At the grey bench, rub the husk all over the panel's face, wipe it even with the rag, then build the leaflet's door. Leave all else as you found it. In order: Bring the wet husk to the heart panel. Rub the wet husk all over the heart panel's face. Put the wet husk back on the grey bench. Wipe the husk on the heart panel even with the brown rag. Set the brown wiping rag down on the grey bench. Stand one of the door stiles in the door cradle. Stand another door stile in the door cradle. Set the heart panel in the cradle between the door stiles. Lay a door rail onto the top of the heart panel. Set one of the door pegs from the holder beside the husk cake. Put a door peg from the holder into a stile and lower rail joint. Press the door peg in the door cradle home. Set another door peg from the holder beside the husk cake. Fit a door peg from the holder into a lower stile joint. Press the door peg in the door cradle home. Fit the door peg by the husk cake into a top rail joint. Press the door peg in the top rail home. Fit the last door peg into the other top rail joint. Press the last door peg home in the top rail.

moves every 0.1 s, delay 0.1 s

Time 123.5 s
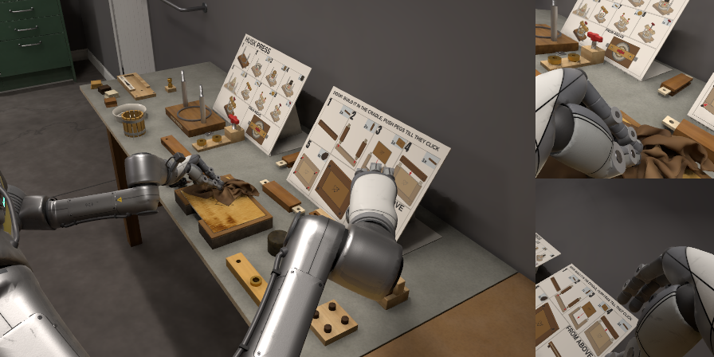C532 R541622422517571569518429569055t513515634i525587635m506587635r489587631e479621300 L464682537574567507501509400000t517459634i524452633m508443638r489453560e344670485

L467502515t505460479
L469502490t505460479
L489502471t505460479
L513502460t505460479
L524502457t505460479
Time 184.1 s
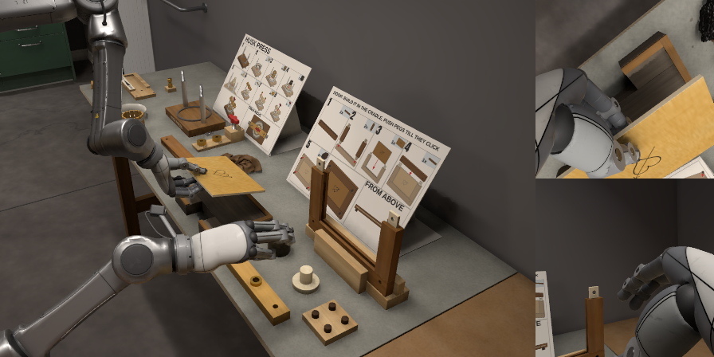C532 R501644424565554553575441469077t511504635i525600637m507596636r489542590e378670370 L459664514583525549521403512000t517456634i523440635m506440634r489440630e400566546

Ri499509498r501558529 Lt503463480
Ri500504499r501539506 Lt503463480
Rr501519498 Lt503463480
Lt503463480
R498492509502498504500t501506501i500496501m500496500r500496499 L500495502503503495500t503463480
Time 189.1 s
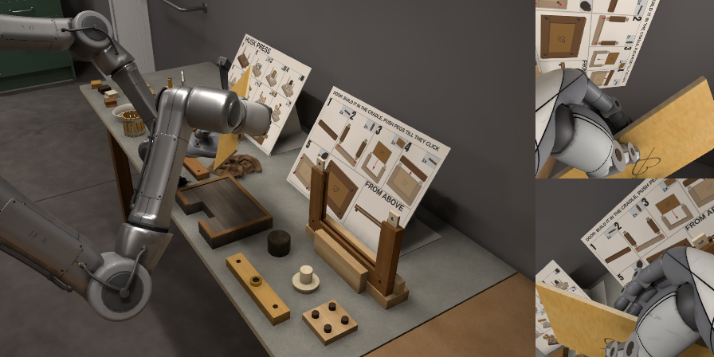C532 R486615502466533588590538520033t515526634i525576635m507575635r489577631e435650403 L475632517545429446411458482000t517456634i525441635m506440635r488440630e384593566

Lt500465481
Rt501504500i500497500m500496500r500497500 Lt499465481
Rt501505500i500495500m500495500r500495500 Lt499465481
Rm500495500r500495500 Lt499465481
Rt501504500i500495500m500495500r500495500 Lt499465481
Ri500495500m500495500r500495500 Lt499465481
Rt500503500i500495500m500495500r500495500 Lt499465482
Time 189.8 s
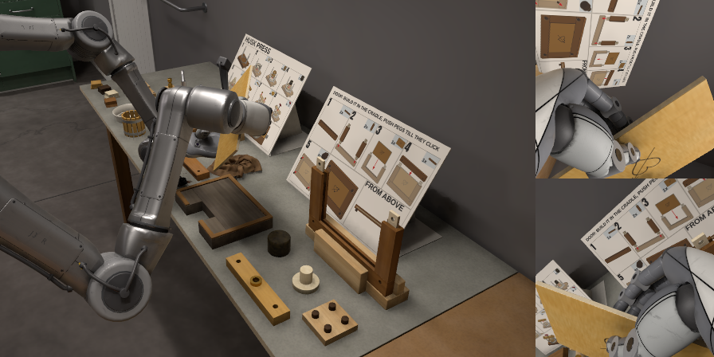C532 R486615502466533588590538520019t516533634i525568635m507567636r489569631e435650403 L475632517545429446411458482000t517456634i525441635m506440635r488440630e384593566

Rt500503500i500495500m500495500r500495500 Lt499465482
Rt500503500i500495500m500495500r500495500 Lt499465482
Rt501503500i500495500m500494500r500495500 Lt499465482
Rt501503501i500495500m500494500r500495500 Lt499465482
Rt501504501i500495500m500494500r500495500 Lt499465482
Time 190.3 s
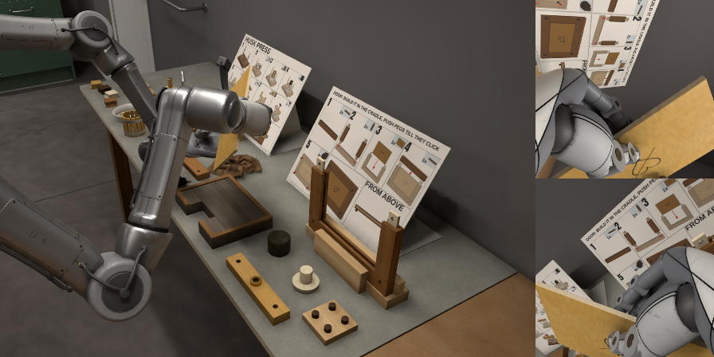C532 R486615502466533588590538520007t516537634i525561636m507559636r489561631e435650403 L475632517545429446411458482000t517456634i525441635m506440635r488440630e384593566

Rt501504500i500494500m500498499r500495500 Lt499465482
Rt500503499i500497499m500498499r500496500 Lt499465482
Rt502516494i498492496m499494497r500494500 Lt498465482
Rt504531486i497485492m499490495 Lt498465482
Rt505540479i496479489m499488493r500493497 Lt498465482
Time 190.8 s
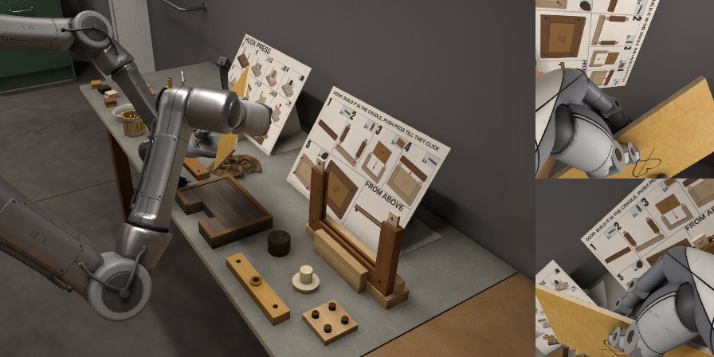C532 R486615502466533588590538520001t517540634i525557635m506557635r488555633e435650403 L475632517545429446411458482000t517456634i525441635m506440635r488440630e384593566

Rt505539480r501491496 Lt498465482
Rt505538480m499488494 Lt498465482
Rt505538480 Lt498465482m500506497
Rt505538480r500492496 Lt498465482i496524488
Rt504538480 Lt498465482
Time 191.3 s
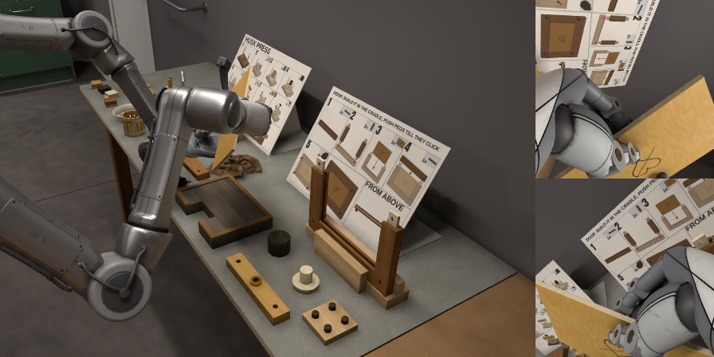C532 R486615502466533588590537520000t517540634i524557635m505556635r489554632e435650403 L475632517545429446411458482000t517457634i524441635m507440634r488441630e384593566

Rt504538480 Lt498481493i498512495m500503499r500501500
Rt504538480 Lt500501500i501500500m499500500r500499500
Rt504538480 Lm500499500
Rt504538480 Li500499500m500499500
Rt504538480 Lt500499500m500498500r500498500
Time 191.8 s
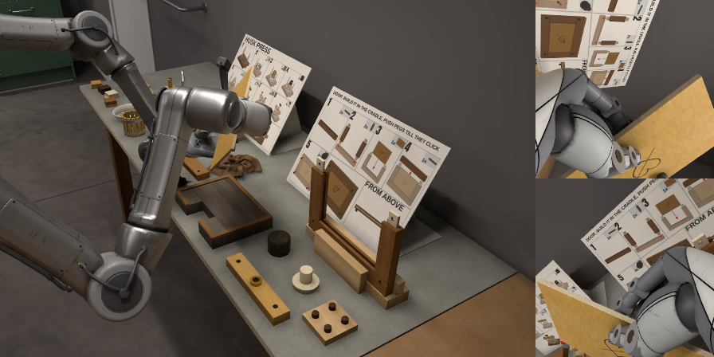C532 R486615502467533588590538520000t517540634i524557635m505556635r489554632e435650403 L475632517545429446411458482004t517459634i525439635m507439634r488440630e384593566

Rt504538480 Lt500500499i500499499r500498500
Rt504538480 Lt499504499i500495499m500495500r500495500
Rt504538480 Lt499510499i500490500m500492500r500491501
Rt503538480r500494497 Lt498512500m500492501r500491501
Rt503538480 Lt499506501i500496501r500494501
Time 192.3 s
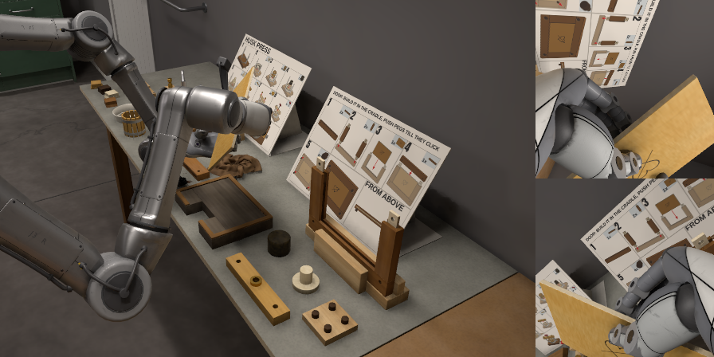C532 R486615502466533588590538520000t517540634i524557635m505555635r489553631e435650403 L475632517545429446411458482022t515468634i525430635m507431635r488430631e384593566

Rt503538480m501490495 Lr500498501
Rt503538480
Rt503538480 L497502502t500499500
Rt503538480 L493508506e492512505
Rt503538480 L489513511e487517508
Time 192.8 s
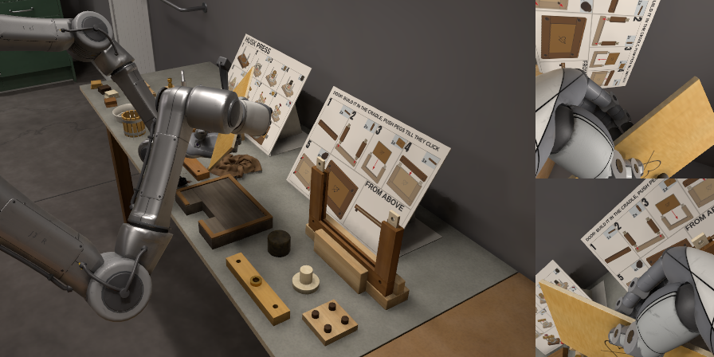C532 R486615502466533588590538520000t517540634i524557635m507555635r489553631e435650403 L474633518545429446411458482024t515470634i525429635m507429635r488428632e383595567

Rt503538480 L487517514e490516505
Rt503538480 L486519516
Rt503538480m499491495 L485521517
Rt503538480 L488517513
Rt503538480 L493508506
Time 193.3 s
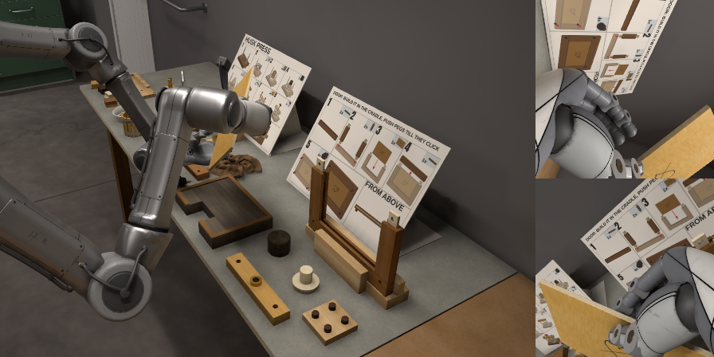C532 R486615502466533588590538520000t517540634i524557635m508556635r489553631e435650403 L467644527545429446411458482024t515470634i525429635m507429635r488428632e377602570

Rt503538480
Rt503538480
Rt502538480
Rt502538480
Rt502538480 L499499499
Rt502538480
Rt502538480
Rt502538480i497480490
Rt502538480
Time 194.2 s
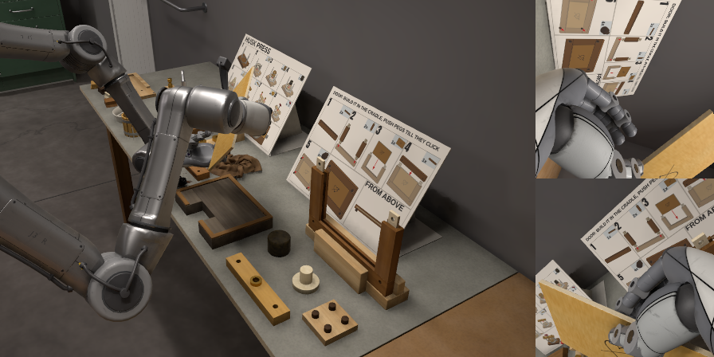C532 R486615502466533588590538520000t517540634i524557635m508556635r489553631e435650403 L467644527545429446411458482024t515470634i525429635m507429635r488428632e377603570

Rt502538480 L499499499
R502498498500499499500t502537481i497479490r500494497 L498499499498500501500
R517494490497495495500t502537481 L495499501488498504500
R532489481493491490500t502537481 L491500504478497507500
R541487476492490487500t502538480i496480490 L490501504473497508500
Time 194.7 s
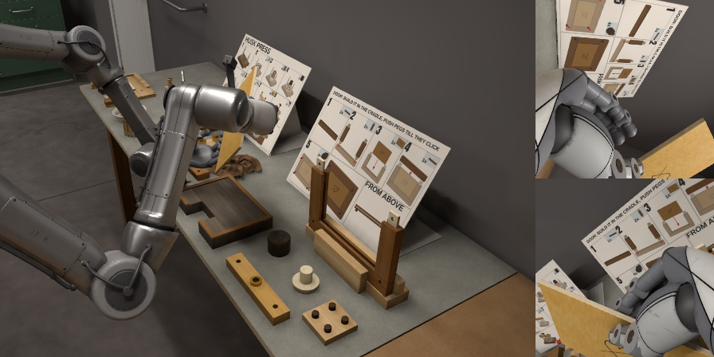C532 R493613498463540584591532525000t517540634i525557635m508556635r488553631e442644399 L466644528550423460414450488024t515470634i525429635m506429635r488428632e375605571

R542486475492489487500t502538480r501493496 L490500504472497508500e490508505
R541486476491489487500t502537480 L489500504472497508500
R540486477491490487500t502537480 L490499505472497508500
R540487477491490487500t502537481r500494497 L490499506471497507500
R540486478491489486500t502537481 L489498505471497506500
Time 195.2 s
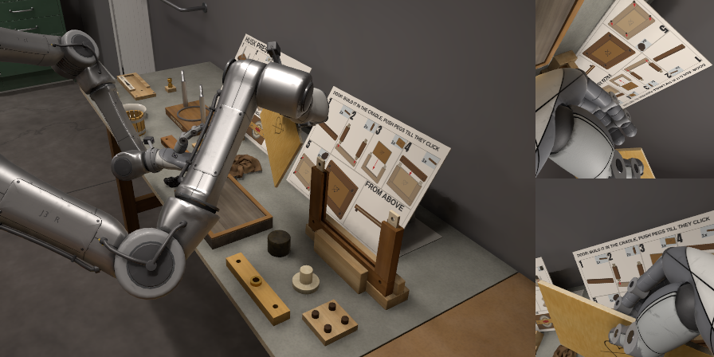C532 R516608485459562567590515541000t517541634i525557635m508556635r489553631e457623392 L461644533563423506423438514024t515470634i525429635m506429635r488428632e368609575

R539487478491489486500t502537481 L490498505471498506500e489504506
R539487477492490487500t502537481 L490497505471498505500e490502506
R539487477492490487500t502537481 L490497505472497505500
R538488478491490486500t502537481 L490497505472497504500
R533491482492491487500t502537481 L491496506471498503500
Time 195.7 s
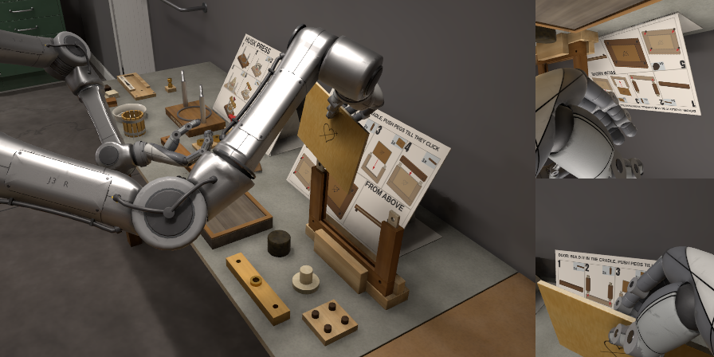C532 R538603472464580548581502558000t517541634i525557635m508556635r489553631e466601395 L457644537569444546427446542024t515470634i525429635m506429635r488428632e361611579

R526497485493493490500t502537481 L491496507471497503500e487501507
R514508492496496494500t502537481r500493496 L491496507471497503500e488500507
R503516497t502537481 L490496507471497502500e485501508
R498512500t502537481 L491495506471497501500e484501508
R497503501t502537481r500494497 L491494507471497501500e484500508
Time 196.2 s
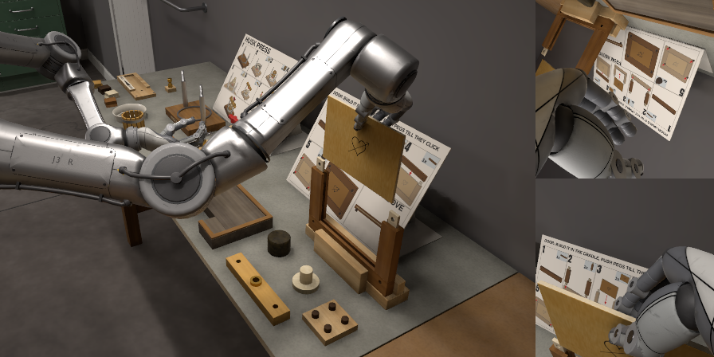C532 R546607468468586541577498564000t517541634i525557635m508556635r489553631e468596398 L453644542567481571427472562024t515470634i525429635m506429635r488428632e352611584

Rt502537481 L491495508471497500500e483500508
Rt502537481 L491495509471496500500
Rt502537481 L491496510471496499500
Rt502537481 L491496510471496498500
Rt502537481 L491496511472496498500e480500507
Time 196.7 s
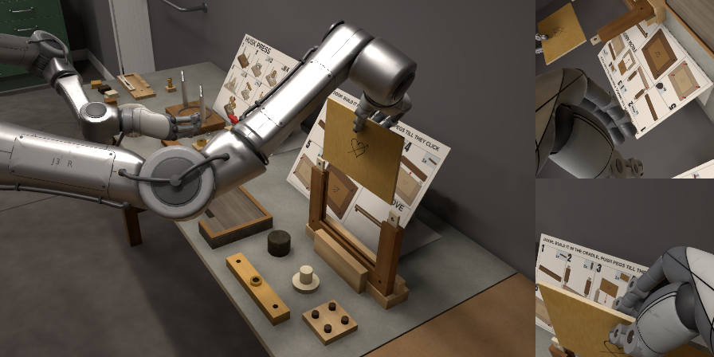C532 R546607468469586541577498564000t517541634i525557635m508556635r489553631e468596398 L449644547562523575422508562024t515470634i525429635m506429635r488428632e341612588

Rt502537481 L491495511472495498500e480499507
Rt502537481 L491495511471495497500e478502505
Rt502537481 L491497511471495496500e476504504
Rt502537481 L490497511472495495500e476505503
Rt502537481 L490497512472494495500e476506502
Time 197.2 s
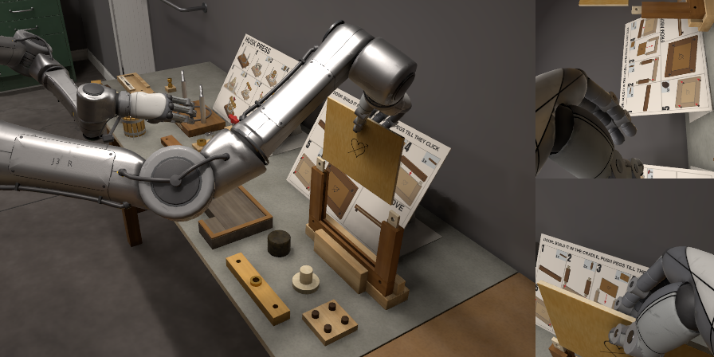C532 R546607468469586541577498564000t517541634i525557635m508556635r489553631e468596398 L444644552558556559419542541024t515470634i525429635m506429635r488428632e328613591

Rt502537481 L490497513472494494500e475508500
Rt502537481 L490497512473494493500e475511498
Rt502537481 L490498513473493493500e474513497
Rt502537481 L490499513472493492500e475515494
Rt502537481 L489499513473493491500
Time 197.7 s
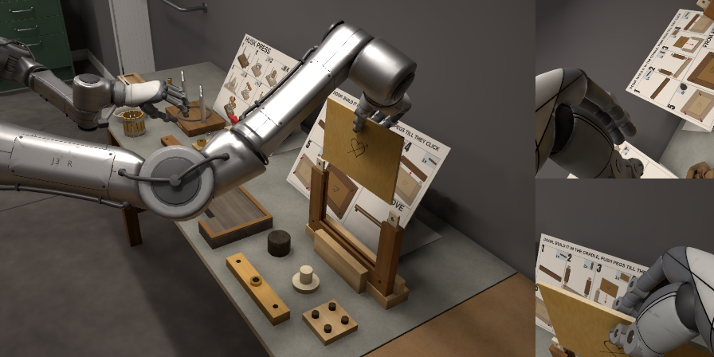C532 R546607468469586541577498564000t517541634i525557635m508556635r489553631e468596398 L439643558561573530423563502024t515470634i525429635m506429635r488428632e314618590

Rt502537481r500493496 L489499513474492490500
Rt502537481 L489500513474492490500
Rt502537481 L489501513474492489500e477526483
Rt501537481r501494497 L488501513475491488500e477529479
Rt501537481 L488501512475491487500e479534473
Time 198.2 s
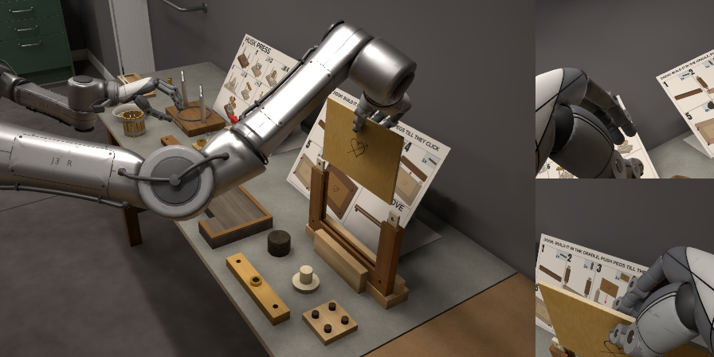C532 R546607468469586541577498564000t517541634i525557635m508556635r488553631e468596398 L434643564572569504438567459024t515470634i525429635m506429635r488428632e299631582

Rt501537481 L488502512475491486500e480538467
Rt501537481 L488502512478491487500e484538465
Rt501537481 L492501507487494491500e492525476
Rt501537481 Le500511490
Rt501537481
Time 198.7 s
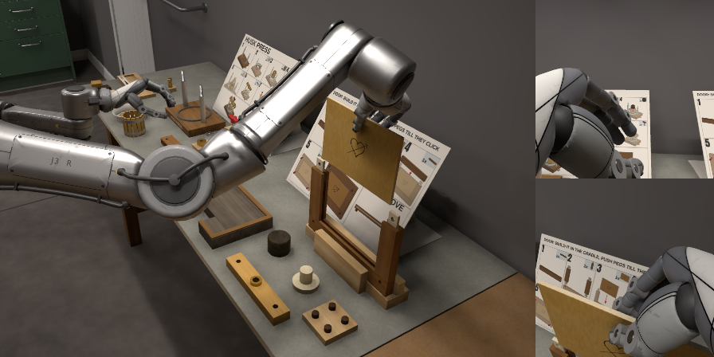C532 R546607468469586541577498564000t517541634i525557635m508556635r489553631e468596398 L430644568584554493456559433024t515470634i525429635m506429635r488428632e291644569

Rt501537481
Rt501537481
Rt501537481
Rt501537481
R498498499t501537481
R498498499t501537481
Rt501537481
Rt501537481
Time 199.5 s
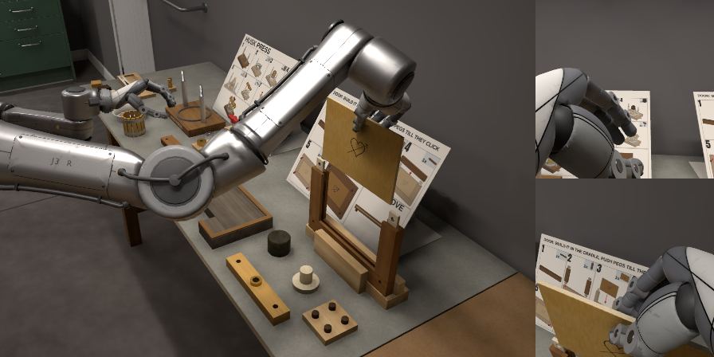C532 R546607468469586541577498564000t517541634i525557635m508556635r489553631e468596398 L430644568584554494456560433024t515470634i525429635m506429635r488428632e291644569

Rt501537481 L499499500
R498500499500501499500t501537481
R498502499500502498500t501537481
R498503499500502498500t501537481
R498502500500502499500t501537481
R498501500t501537481i495479489
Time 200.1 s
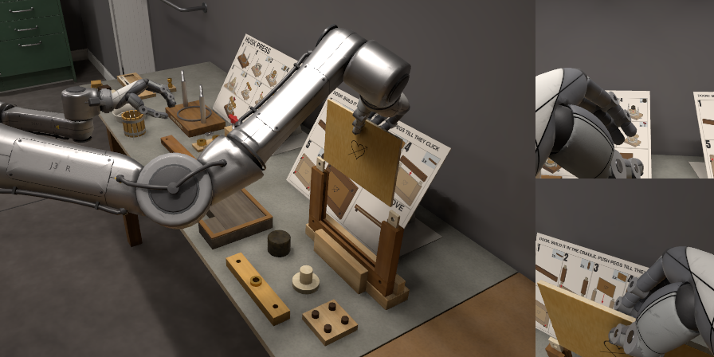C532 R546609468472587541579497561000t517541634i525557635m508556635r489553631e467599396 L430644568584554494456560433024t515470634i525429635m506429635r488428632e292644569

R498500500t501537481
R498501499t501537481
R498503499t501537481i495481490
R498504499t501537481
R498504499t501537481i495480490
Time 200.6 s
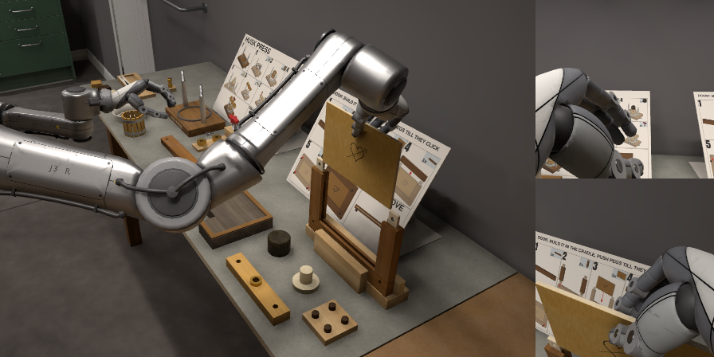C532 R546610468472587541579497561000t517541634i523558635m508556635r489553630e466600396 L430644568584554494456560433024t515470634i525429635m506429635r488428632e292644569

R498502500t501536481i497477488
Rt501536482
Rt501537481i495480490
Rt501537481
Rt501536481
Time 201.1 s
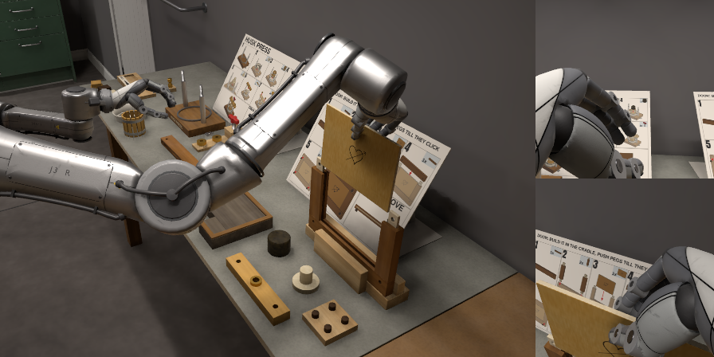C532 R546611468472587541579497561000t517541634i524558635m508556635r489553631e466601396 L430644568584554494456560433024t515470634i525429635m506429635r488428632e292644569

R499499499t501536481i497477488
Rt501536481
R499500499499500499500t501536482
Rt501536482i496478489m498490495
Rt501536481i496479489
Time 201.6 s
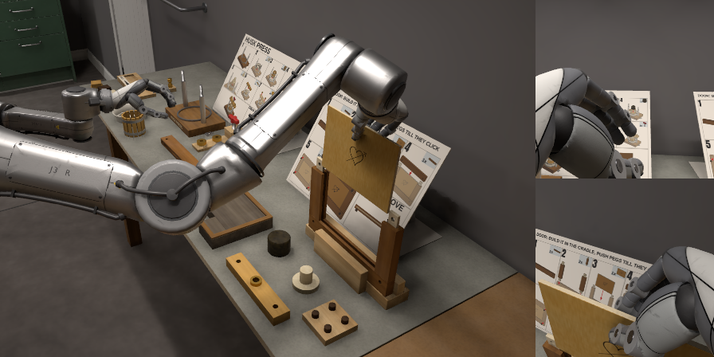C532 R546612468472587541579496561000t517541634i525558635m507556635r489553631e466601396 L430644568584554494456560433024t515470634i525429635m506429635r488428632e292644569

Rt501536481
Rt501536481
Rt501536482
Rt501536482i496478489
Rt501536482
Rt500536482
R498499499t500536482
R498500500t500536482
R498501500t500536482
R498502499501500499500t500536482
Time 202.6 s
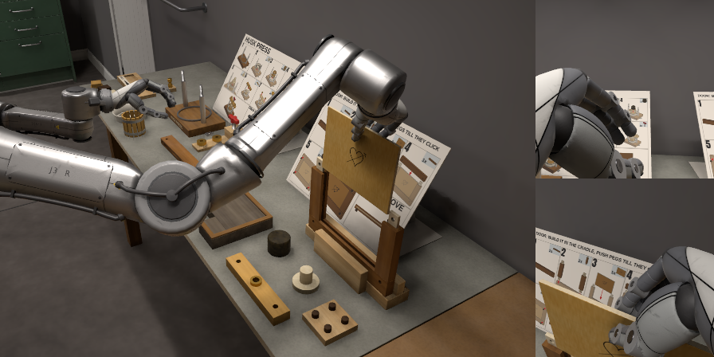C532 R546612468472587541579497561000t517541634i524558635m507556635r489553631e466601395 L430644568584554494456560433024t515470634i525429635m506429635r488428632e292644569

R498503499502500497500t500536482
R498503499502500497500t500536482
R497503499501499498500t500536482
R498502499501499499500t500536482
R498502500t500536482
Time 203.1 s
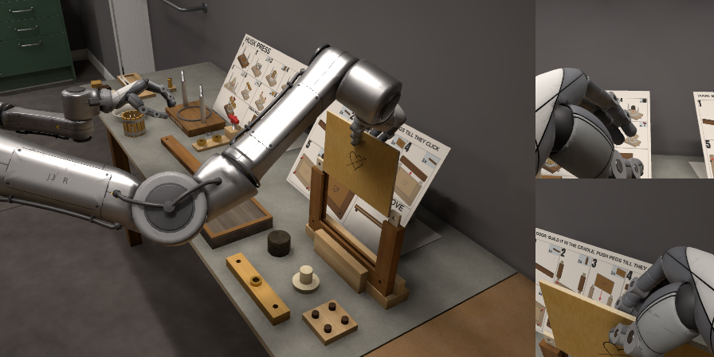C532 R546615468475587543578492562000t517541634i524558635m507556635r489553631e465605394 L430644568584554494456560433024t515470634i525429635m506429635r488428632e292644569

Rt500536482
R498500499t500536482
R499500499t500536482
Rt500536482
Rt500536482
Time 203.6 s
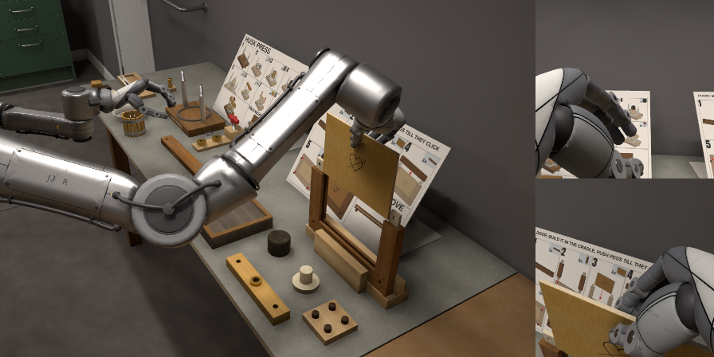C532 R546616468475587543578492562000t517541634i524558635m507556635r489553631e465605394 L430644568584554494456560433024t515470634i525429635m506429635r488428632e292644569

Rt499536482
Rt499536482
Rt499536482
R498498500t499536482
R498498500501500500500t499536482
Rt499536482
Rt499536482
Rt499536482
Rt499536482
Rt499536482
Rt499536482
Rt499536482
R498499500t499535482
R499500500t499535482
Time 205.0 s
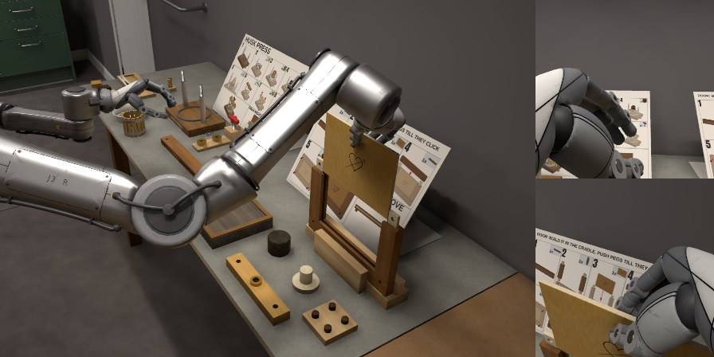C532 R545616468475587543578492562000t517541634i524558635m507556635r489553631e465606394 L430644568584554494456560433024t515470634i525429635m506429635r488428632e292644569

R499501500t498535482m499491496
Rt498535482
Rt498535482
R499499499t498535482
Rt498535482m500491495
Rt498535482
Rt498535482
Rt498535482
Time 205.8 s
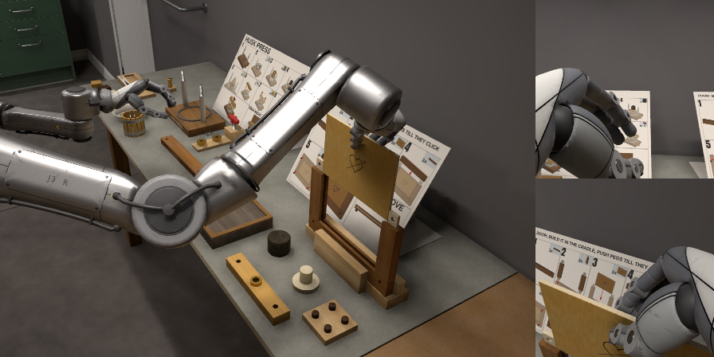C532 R546616468475587543578492562000t517541634i524558635m507556635r489553631e465606394 L430644568584554494456560433024t515470634i525429635m506429635r488428632e292644569

R498498499500501500500t498535482
Rt498535482
Rt498535482
R499499500t498535482
R499500500t498535482
Rt497535482
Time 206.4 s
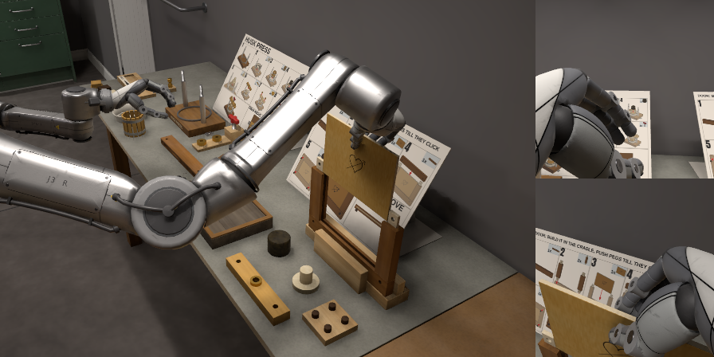C532 R546617468475587544579492561000t517541634i524558635m507556635r489553631e465606394 L430644568584554494456560433024t515470634i525429635m506429635r488428632e292644569

R498501500t497535482
R498502500t497535482
R499502499t497535482r500495497
R499503499t497535482
R499503499t497535482
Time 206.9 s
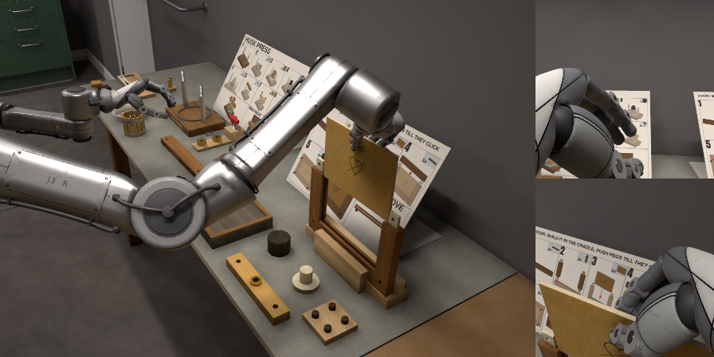C532 R546618468476587544579492561000t517541634i524558635m507556635r489553630e464607394 L430644568584554494456560433024t515470634i525429635m506429635r488428632e292644569

Rt497535483r500496498
Rt497535482
R499500499t497535482
Rt497535482
Rt497535482
R499498499501500500500t497535482
R499497499t497535482
R498496499502500501500t497535482
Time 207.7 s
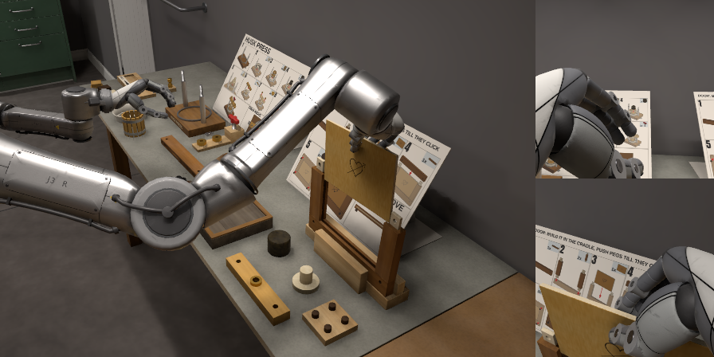C532 R546618468476587544579491561000t517541634i524558635m507556635r488553630e464607394 L430644569584554494456560433024t515470634i525429635m506429635r488428632e292644569

R498496499t496535482
R498496499503500501500t496535482
Rt496535482
Rt496535482
R498498500t496535482
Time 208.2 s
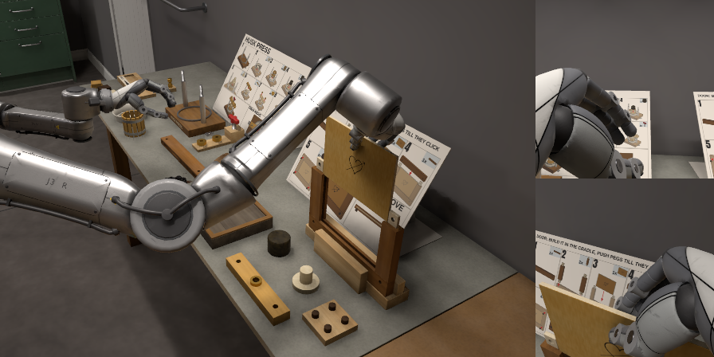C532 R546617468474585546579491561000t517541634i524558635m507556635r488553630e464607393 L430644568584554494456560433024t515470634i525429635m506429635r488428632e292644569

Rt496535482r501496498
Rt496535482
Rt496535482
Rt496535482r500497498
Rt496535482
Rt496535482i496477488m499490495
R499499500t496535482
Rt496535483r500497499
Rt495535483i496477488
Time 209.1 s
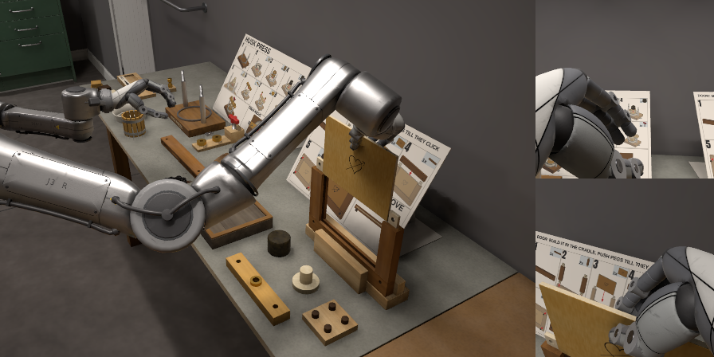C532 R546617468474585546579491561000t517541634i524558635m506556635r489554630e464607394 L430644568584554494456560433024t515470634i525429635m506429635r488428632e292644569

Rt495535483
Rt495535482
Rt495535482
Rt495535482i495478489
R498498500t495535483
Rt495535483
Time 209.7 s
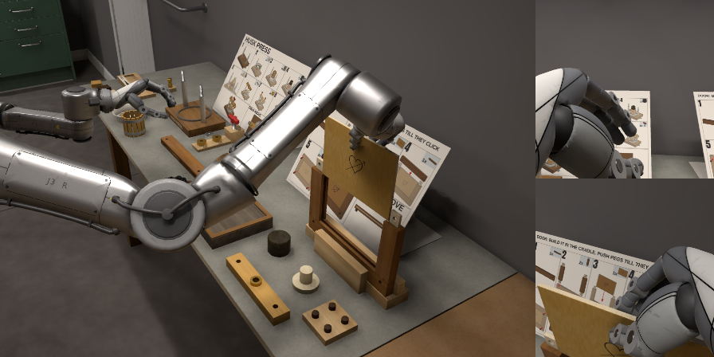C532 R546617468474585546579491561000t517541634i525558635m506556635r489554630e464607394 L430644568584554494456560433024t515470634i525429635m506429635r488428632e292644569

Rt495535483
R498498500500500499500t495535483
Rt495535483
R499498500500501500500t495535483
R499499499t495535483r500496498
